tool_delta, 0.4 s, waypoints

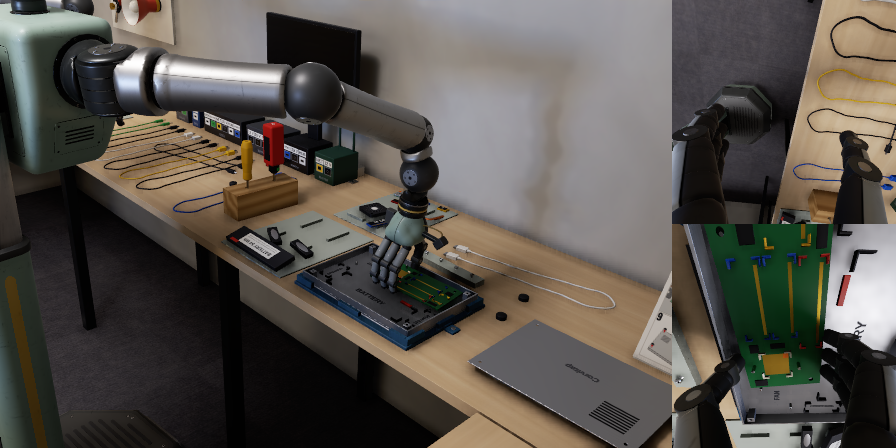R 153 713 1292, -9 99 5, -67 -2 -74, 87, tips 0 -54 145, 23 50 146, 0 50 146, -23 50 146. L -635 568 1812, 0 100 1, 68 0 74, 126, tips 0 76 145, 23 -74 147, 0 -74 147, -23 -74 147. Base. Camera 1532, 1 42 91, 100 -2 0

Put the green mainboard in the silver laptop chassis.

R500500503500500500485t500515500i500493500m500491500r500491500 L500500500 B500500500
